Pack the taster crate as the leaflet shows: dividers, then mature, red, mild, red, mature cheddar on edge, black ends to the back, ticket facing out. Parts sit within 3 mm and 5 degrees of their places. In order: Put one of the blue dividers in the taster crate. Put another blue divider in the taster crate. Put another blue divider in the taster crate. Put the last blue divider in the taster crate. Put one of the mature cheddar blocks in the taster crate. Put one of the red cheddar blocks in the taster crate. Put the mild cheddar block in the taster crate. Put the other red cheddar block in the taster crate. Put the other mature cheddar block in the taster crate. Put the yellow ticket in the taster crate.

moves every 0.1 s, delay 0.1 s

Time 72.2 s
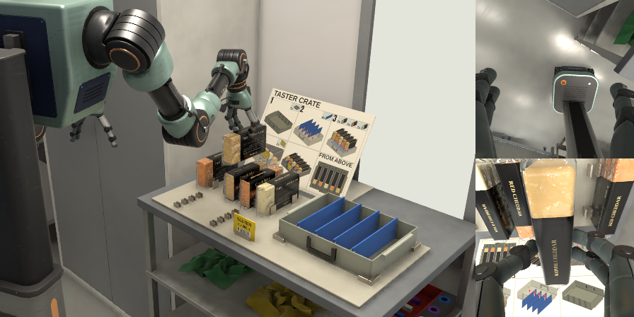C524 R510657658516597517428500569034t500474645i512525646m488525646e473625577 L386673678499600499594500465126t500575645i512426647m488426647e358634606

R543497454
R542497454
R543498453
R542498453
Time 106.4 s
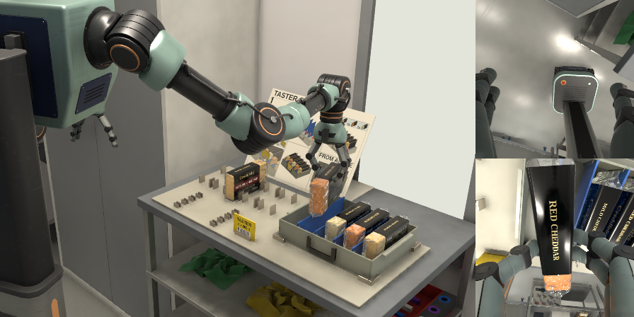C524 R564665601499600491588497453034t500475645i512526646m488526646e514612544 L386673678499600499594500465126t500575645i512426647m488426647e358634606

R505504491500515500500
R502503495500508500500
hold
hold
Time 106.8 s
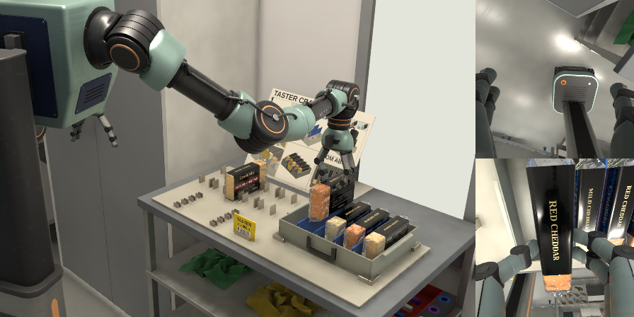C524 R567668596496600492572497431034t500475645i512526647m488526647e515611542 L386673678499600499594500465126t500575645i512426647m488426647e358634606

hold
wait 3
R497496499
hold
R497496499
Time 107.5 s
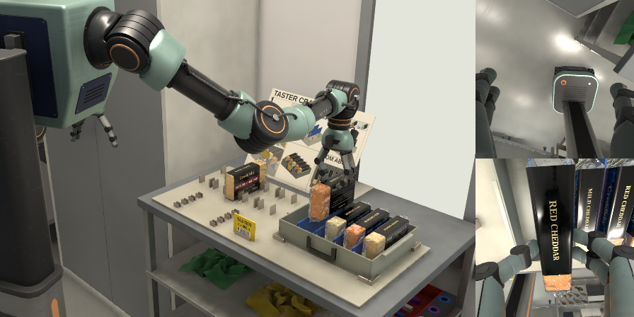C524 R567668596497600492572497431034t500475645i512526647m488526647e515611542 L386673678499600499594501465126t500575645i512426647m488426647e358634606

hold
hold
R498503500
R498511501500500499500
R497519501
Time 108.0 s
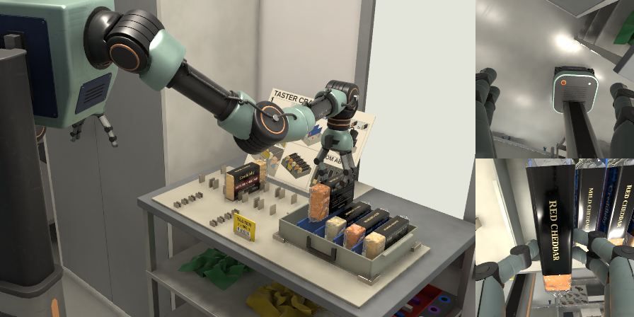C524 R567669596497600492572497431034t500475645i512526646m488526647e515611542 L386673678499600499594500465126t500575645i512426647m488426647e358634606

R497525501
R498525500
R498521499
R499514499
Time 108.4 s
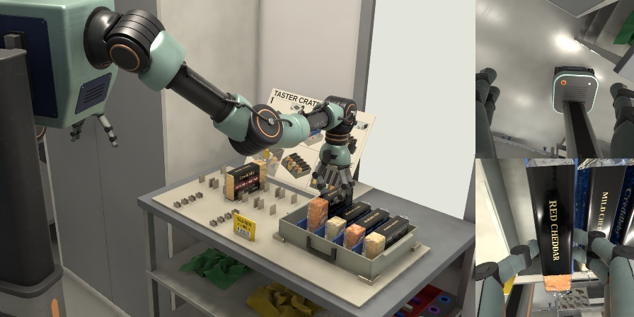C524 R567679597497600491572496431034t500475645i512526647m488526647e512614545 L386673678499600499594500465126t500575645i512426647m488426647e358634606

R498509499
R498504499
R498502499
R498499499
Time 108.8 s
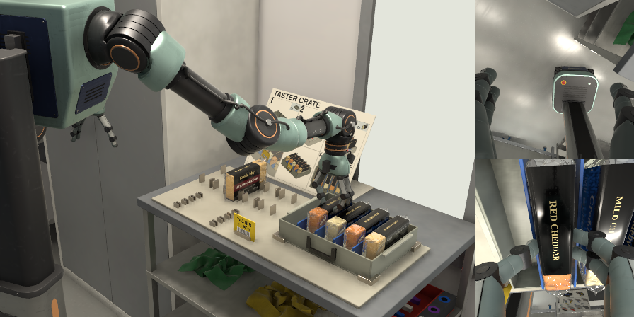C524 R567686597497600492573496431034t500475645i512526647m488526647e511614547 L386673678499600499594501465126t500575645i512426647m488426647e358634606

hold
R498497499
hold
R498498499t500520493i500483495m500483495
Rt500507498i500494499m500494499
R498497499t500499500i500501500m500501500
Rt500498500i500502500m500502500
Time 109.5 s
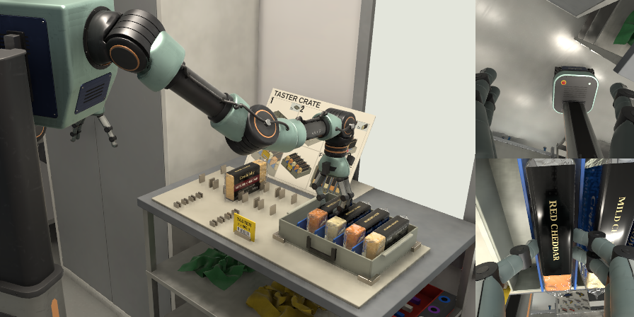C524 R567687597497600492573496431035t500475645i512526647m488526647e511614548 L386673678499600499594500465126t500575645i512426647m488426647e358634606

R498497499t500497500i500503500m500503500
R498496500
hold
R498497500
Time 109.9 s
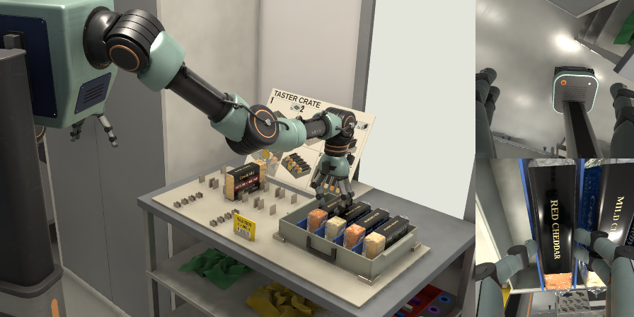C524 R567687597497600492572496431041t500471645i512530647m488530647e511614548 L386673678499600499594500465126t500575645i512426647m488426647e358634606

R498496500
R498490500
R496484501
R489480508501500499500
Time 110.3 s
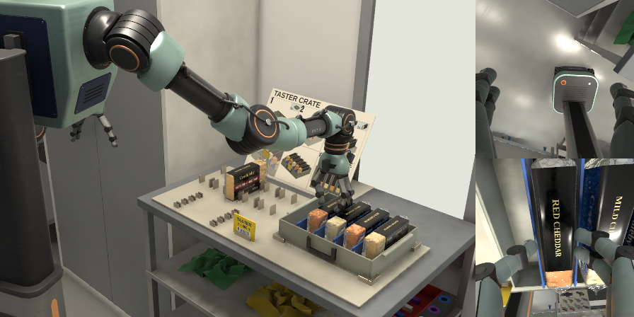C524 R567685597497600492572496431042t500471645i512530647m488530647e511614547 L386673678499600499594500465126t500575645i512426647m488426647e358634606

R481477518t500499500
R470482530502500500500
R462490540502500500500t500498500
R458497544502500499500
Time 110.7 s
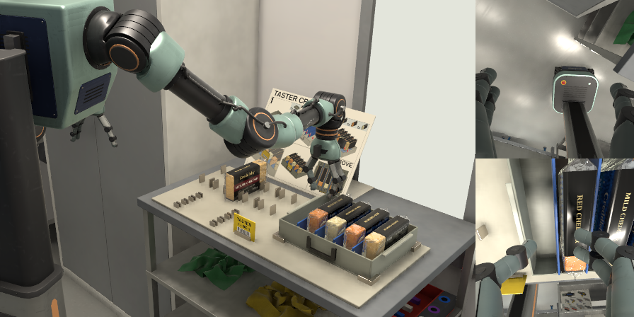C524 R559677605498600494572497431043t500470645i512530647m488530647e509616547 L386673677499600500594500465126t500575645i512426647m488426647e358634606

R459499544502500499500
R458500544502500499500
R460500543502500499500
R460502542503500499500
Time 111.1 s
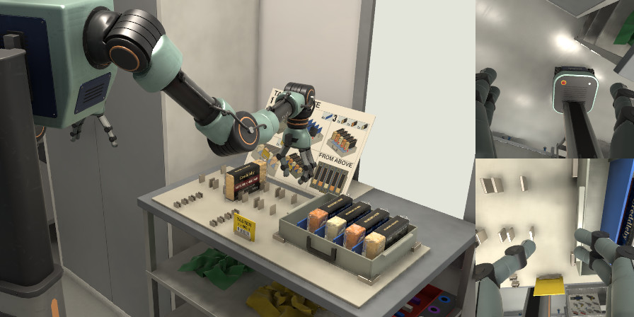C524 R542677625500600496572498431044t500469645i512530647m488530647e499621559 L386673678499600499594500465126t500575645i512426647m488426647e358634606

R460502543503500498500
R459501544
R459501543502500499500
R462501540503500499500
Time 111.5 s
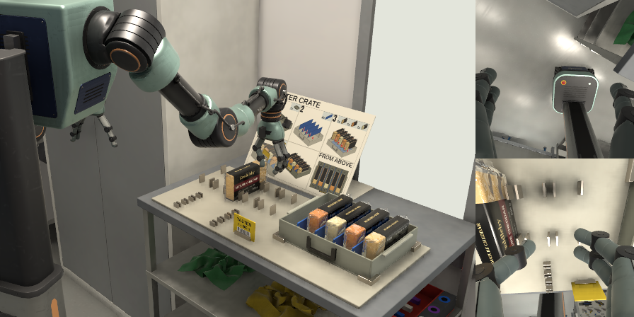C524 R525678644501600499572499431044t500469645i512530647m488530647e487622573 L386673678499600499594500465126t500575645i512426647m488426647e358634606

R467501534503500499500
R477500523
R486499514
R494499505
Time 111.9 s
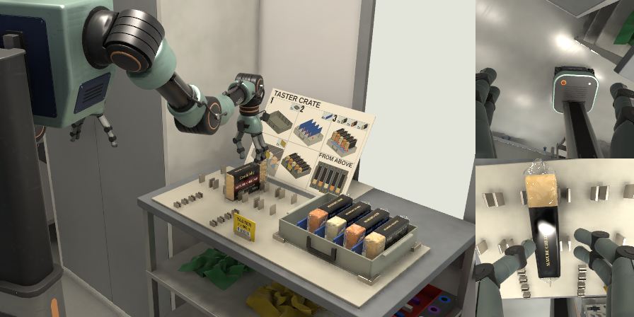C524 R511679659502600502572500431044t500469645i512530647m488530647e478618584 L386673678499600499594500465126t500575645i512426647m488426647e358634606

hold
hold
hold
R499499499
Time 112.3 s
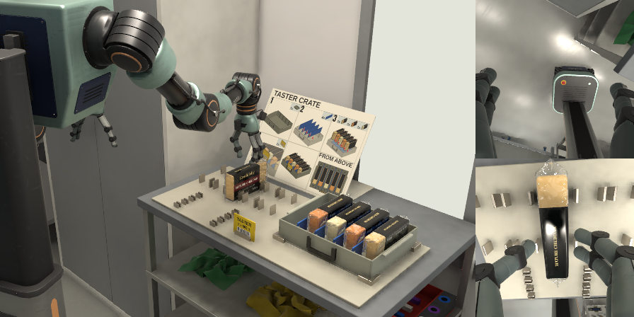C524 R509679661503600503572500431044t500469645i512530647m488530647e477617585 L386673678499600499594500465126t500575645i512426647m488426647e358634606

hold
R499501499
R499506498
R499512498
R499518499
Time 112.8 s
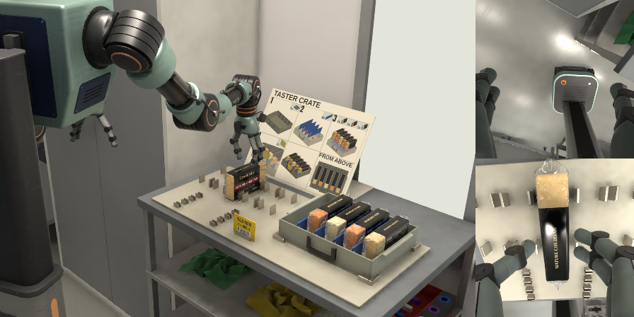C524 R509681661502600503572500431044t500469645i512530647m488530647e477617585 L386673678499600499594500465126t500575645i512426647m488426647e358634606

R499518499
R499514499
R500507499
hold
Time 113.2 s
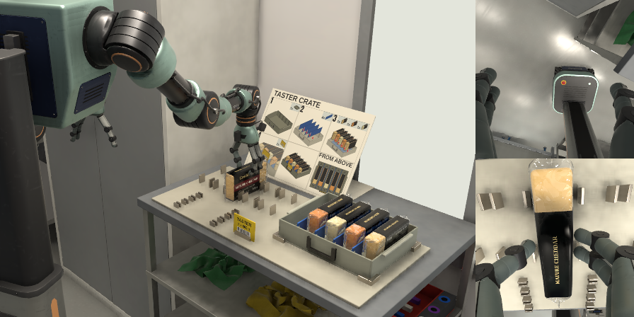C524 R509688661502600503572500431044t500469645i512530647m488530647e477615586 L386673678499600499594500465126t500575645i512426647m488426647e358634606

hold
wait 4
R500499498
hold
hold
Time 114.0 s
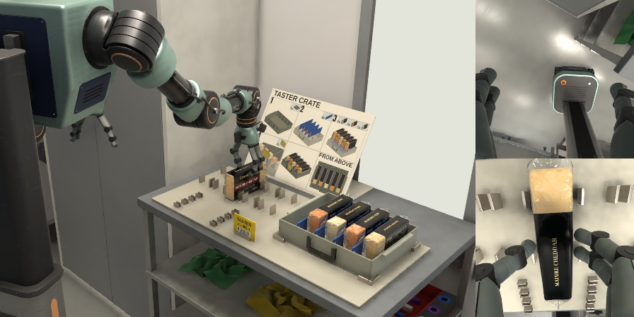C524 R510689661502600503572500431044t500469645i512530647m488530647e477615587 L386673678499600499594500465126t500575645i512426647m488426647e358634606

hold
Rt500508501i500494500m500494500
Rt500510501
Rt500505500i500494500m500494500
Ri500498499m500498499
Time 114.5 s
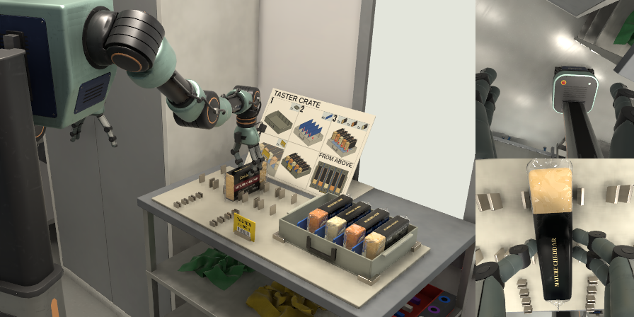C524 R509689661502600503572500431037t500473647i512527647m488527647e477615587 L386673678499600499594500465126t500575645i512426647m488426647e358634606

Rt500512496i500490497m500490497
Rt500523491i500483494m500483494
Rt500530487i500478492m500478492
hold
R500494499m500478493
R500486499t500528488
R500473499501498499500i500478493
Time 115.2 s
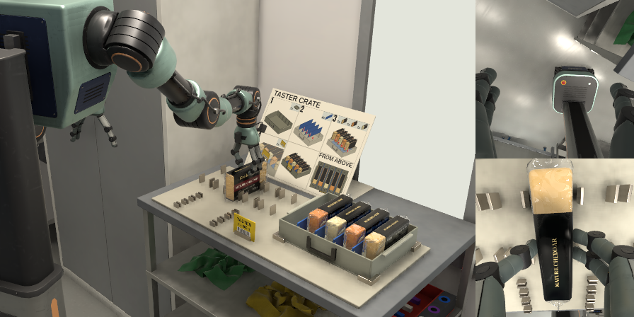C524 R510688660502600502572500431034t500475645i512525646m488526646e477615586 L386673678499600499594500465126t500575645i512426647m488426647e358634606

R500460497500496500500
R505455490500487500500
R513464481500473500500
R520478474500461500500
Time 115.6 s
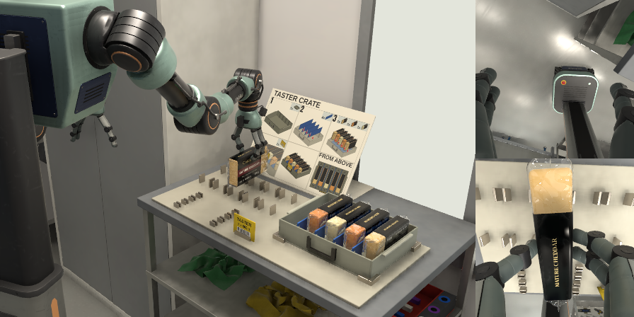C524 R511673658502600503582500443034t500475645i512525646m488525647e478618583 L386673678499600499594500465126t500575645i512426647m488426647e358634605

R523487472500456500500
R525491471500454500500
R524493471499453500500
R523495471499453500500
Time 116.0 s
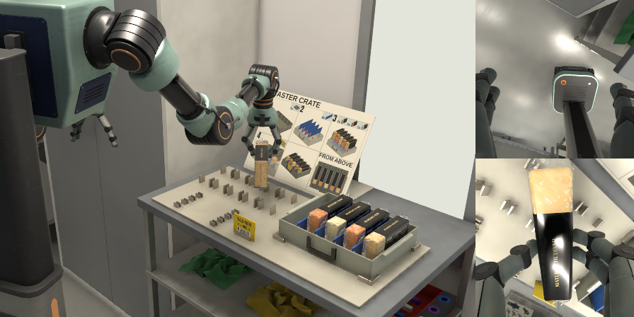C524 R522669646500600504600500505034t500475645i512525647m488526647e485622574 L386673678499600499594500465126t500575645i512426647m488426647e358634606

R522496471500453500500
R522497471500454500500
R523496471499453500500
R523496472499453500500
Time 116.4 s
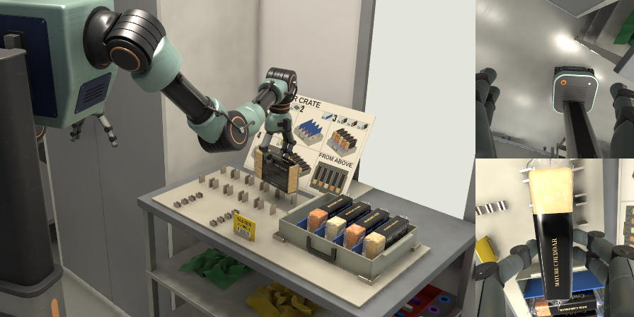C524 R532669634497600503573500568034t500475645i512525647m488526647e494622564 L386673678499600499594500465126t500575645i512426647m488426647e358634606

R523497471499453500500
R522497471500453500500
R522496472500453500500
R522496472499454500500
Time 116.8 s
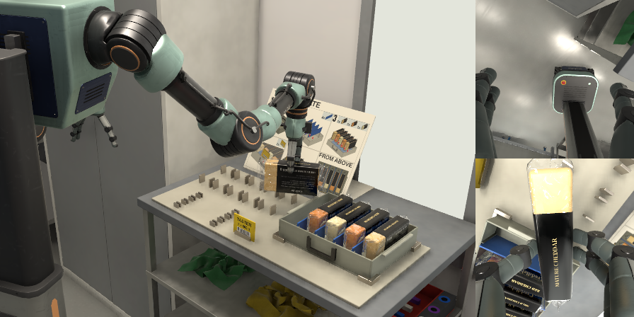C524 R543669622496600500511501599034t500475645i512525647m488526647e502620556 L386673678499600499594500465126t500575645i512426647m488426647e358634606

R523496471499453500500
R520497474500457499500
R517497477500463499500
R513496481500470500500
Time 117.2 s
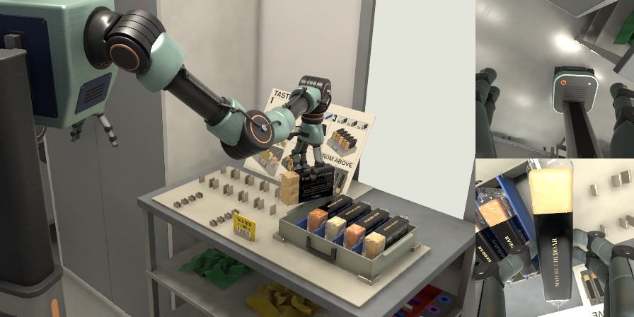C524 R552669612498600497454501589034t500475645i512525647m488526647e508617548 L386673678499600499594500465126t500575645i512426647m488426647e358634606

R508496487500480500500
R503496493500489499500
hold
R498497499
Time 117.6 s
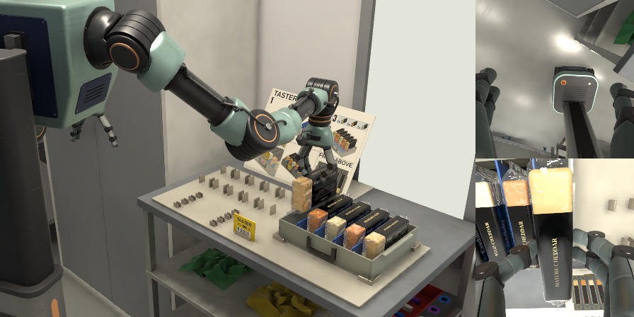C524 R557669606499600497428501569034t500475645i512525647m488526647e510616543 L386673678499600499594501465126t500575645i512426647m488426647e358634606

R498497500500500500500
hold
hold
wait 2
R497496499
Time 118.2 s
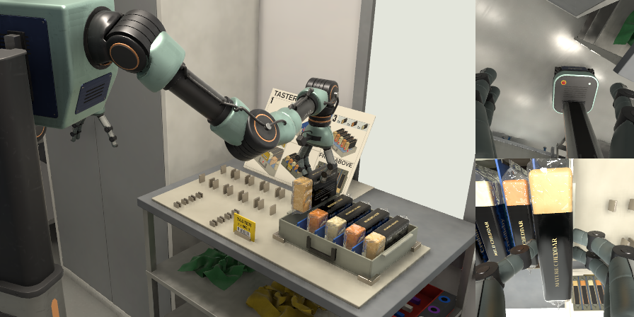C524 R557669606499600497427502569034t500475645i512525647m488526647e510616543 L386673678499600499594501465126t500575645i512426647m488426647e358634606

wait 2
R498496499
hold
R498497499
R498503498
R498511498
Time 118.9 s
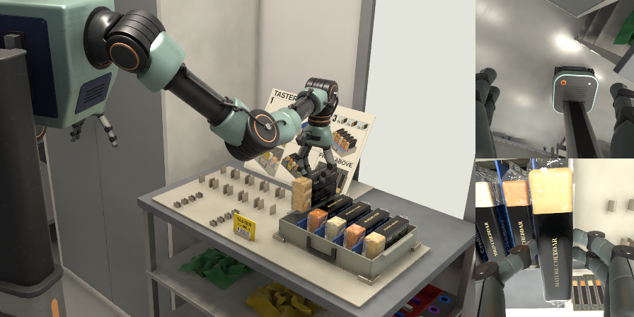C524 R556669606499600496427502569034t500475645i512525647m488526647e510616543 L386673678499600499594500465126t500575645i512426647m488426647e358634606

R499519498
R499525499500501500500
R498525499
R498520500
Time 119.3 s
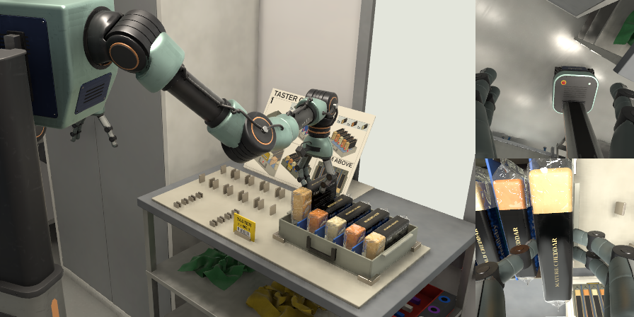C524 R557678606498600496428501569034t500475645i512525647m488526647e508618545 L386673678499600499594500465126t500575645i512426647m488426647e358634606

R498514499
R498509499
R498505499 L498499499
R498502499
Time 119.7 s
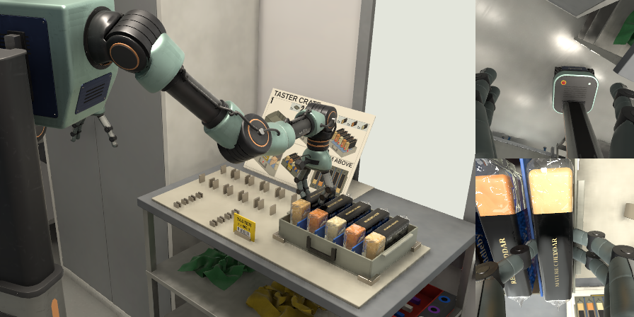C524 R556687606498600496428501569034t500475645i512525647m488526647e506619547 L386673678499600499594500465126t500575645i512426647m488426647e358634606

hold
hold
R498499499t500521492i500483495m500483495
R498498499t500507498i500494499m500494499
Rt500499500i500501500m500501500
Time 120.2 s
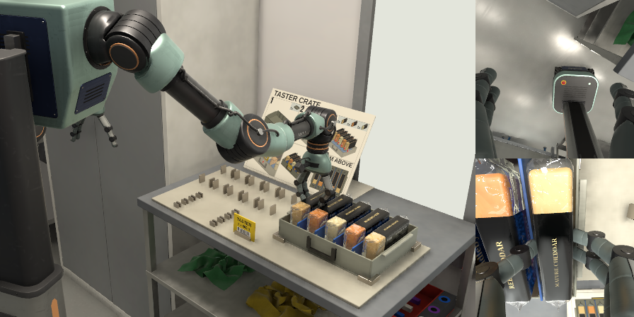C524 R556688606499600496428502569034t500474645i512526647m488526647e506620547 L386673678499600499594500465126t500575645i512426647m488426647e358634606

R499497499t500498500i500502500m500502500
R499497499t500497500i500503500m500503500
R498497499i500503500m500503500
R498497500t500498500
R498495500
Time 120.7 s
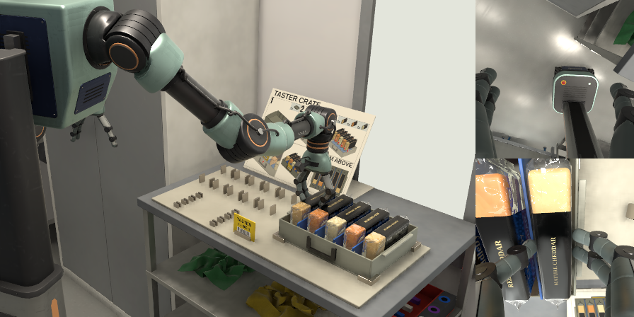C524 R556687606499600496428502569041t500471645i512529647m488529647e506619547 L386673678499600499594500465126t500575645i512426647m488426647e358634606

R498490500
R497485499500499500500
R490483497499493501500
R483484496498486501500
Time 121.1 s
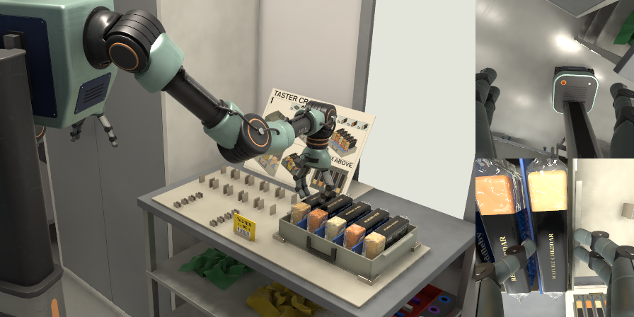C524 R556685606499600496428501569044t500469646i512530647m488530647e507619546 L386673678499600499594500465126t500575645i512426647m488426647e358634606

R472488494497476502500
R461494492496467503500
R453498491495461503500
R451500490494459502500
